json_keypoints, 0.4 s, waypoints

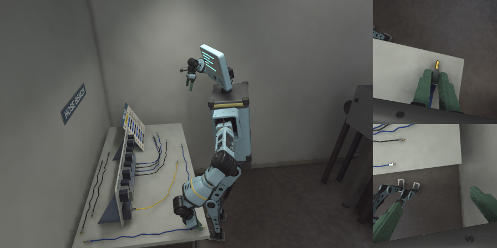R 356 -364 429, 14 7 -99, 44 -90 0, 110. L 77 646 16, -48 -17 -86, -35 94 1, 14. Base. Camera -14 1429 1085, 19 -85 -49, -98 -22 1
{"right": {"points": [339.4, -372.4, 547.2, 327.0, -306.1, 428.6, 384.6, -422.7, 428.7]}, "left": {"points": [134.3, 666.5, 118.8, 70.7, 661.4, 15.8, 82.5, 630.0, 15.5]}, "base": [0.0, 0.0, 0.000]}

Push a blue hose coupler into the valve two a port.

{"right": {"points": [339.4, -372.5, 547.2, 327.1, -306.2, 428.5, 384.6, -422.8, 428.7]}, "left": {"points": [141.2, 676.9, 128.3, 73.0, 656.2, 31.3, 79.8, 637.4, 32.6]}, "base": [-0.1, 0.1, 0.000]}
